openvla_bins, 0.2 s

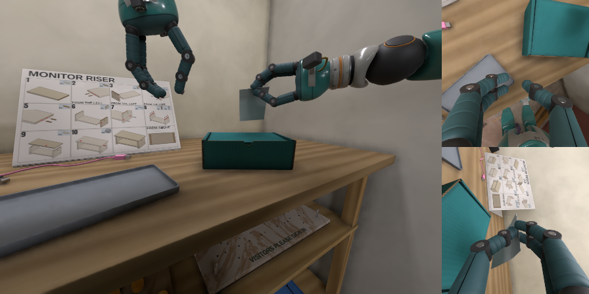R 96 -146 377, -86 1 52, -1 -100 0, 0, tips 0 -5 145, 12 7 146, -12 7 146. L -98 -111 273, 15 93 34, 99 -14 -6, 21, tips 0 20 145, 12 -19 147, -12 -19 146. Base. Head -3 13. Camera 136, 0 -97 -23

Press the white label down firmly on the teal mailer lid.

126 129 119 128 128 128 0 128 128 128 128 128 128 128 128 128 142 128 157 122 129 127 44 128 128 128 128 128 128 128 128 128 128 128 128 128 128
